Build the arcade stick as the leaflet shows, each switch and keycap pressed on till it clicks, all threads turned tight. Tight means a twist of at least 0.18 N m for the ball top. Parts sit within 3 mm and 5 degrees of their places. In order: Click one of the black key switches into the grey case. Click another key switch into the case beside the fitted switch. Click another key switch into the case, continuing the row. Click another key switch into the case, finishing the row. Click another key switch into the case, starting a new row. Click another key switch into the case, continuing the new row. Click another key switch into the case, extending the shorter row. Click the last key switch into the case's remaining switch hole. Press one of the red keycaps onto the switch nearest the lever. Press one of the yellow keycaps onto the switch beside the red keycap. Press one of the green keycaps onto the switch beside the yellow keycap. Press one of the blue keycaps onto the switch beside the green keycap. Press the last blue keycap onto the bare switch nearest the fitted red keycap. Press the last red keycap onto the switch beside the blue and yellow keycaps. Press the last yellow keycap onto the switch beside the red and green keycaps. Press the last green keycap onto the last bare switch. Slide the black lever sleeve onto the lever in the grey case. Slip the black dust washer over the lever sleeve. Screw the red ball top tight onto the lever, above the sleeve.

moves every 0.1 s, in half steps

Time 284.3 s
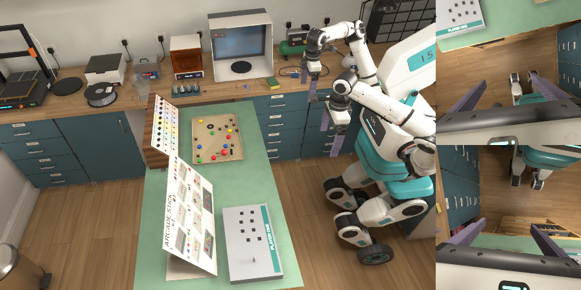C545 R588712537500600500501500400128e643665584 L590708450500600500498500600128e648663408

hold
R500496500 L500496500
R500484500e500484500 L500484500e500484500
R500468500e500466500 L500468500e500466500
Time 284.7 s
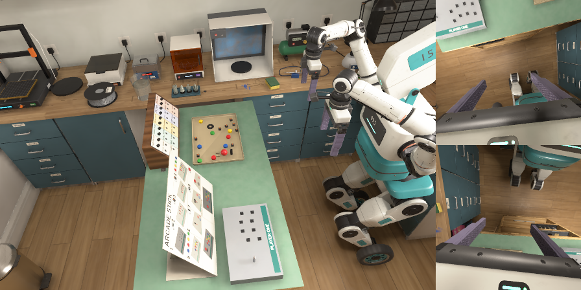C545 R588710537500600500501500400128e643663583 L590706450500600500498500600128e648662408

R500454500e500458500 L500454500e500458500
R500450500e500458498 L500450500e500458504
R500452500e500458498 L500454500e500458502
R500456500e500458500 L500456500e500458500
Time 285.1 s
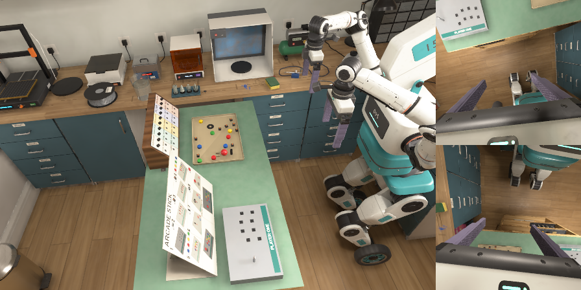C545 R588699537500600500501500400128e643654583 L590695450500600500498500600128e648653408

R500460500e500458500 L500458500e500458498
R500462500e500458500 L500460500e500458500
R500460500e500460500 L500462500e500460500
R500466500e500462502 L500466500e500462498
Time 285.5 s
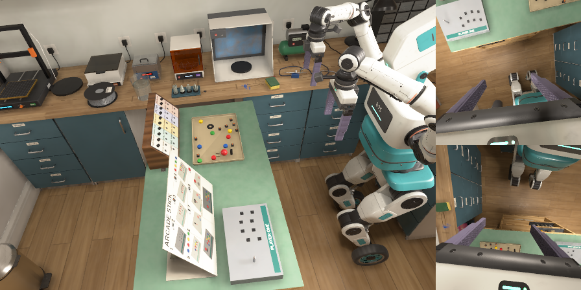C545 R588690537500600500501500400128e643645583 L590686450500600500498500600128e648643408

R500480500e500468504 L500478500e501468494
hold
hold
hold
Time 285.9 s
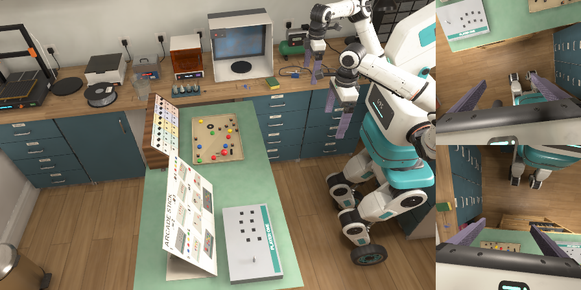C545 R588689537500600500501500400128e643641584 L590685450500600500498500600128e648639408

hold
hold
B502500502
B507500510
B516500521
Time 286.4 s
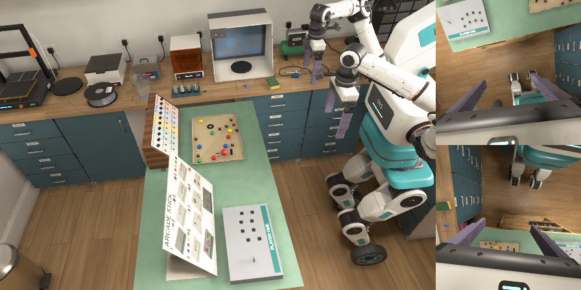C545 R587688536500600500503500400128e641641583 L589684449500600500497500600128e647639407

R496500498 B526501533
L496502498 B534501543
B541502552
B547503560
